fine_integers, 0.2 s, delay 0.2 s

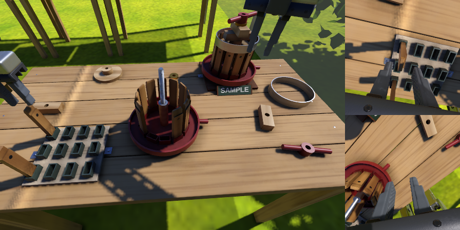R 459 -220 288, -1 1 -100, -49 -87 0, 25. L 446 368 172, 0 0 -100, 0 -100 0, 32. Base. Head -3 49. Camera 118 -5 466, 65 -4 -76, -6 -100 0
45864,-21962,28826,-30343,8026,138,2506,44575,36793,17196,31371,-57,25,3206,0,0,0,-595,8571

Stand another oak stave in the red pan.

45871,-21949,28812,-30345,8025,135,2506,44586,36762,15349,31386,-20,22,3206,18,1,1,-625,8561
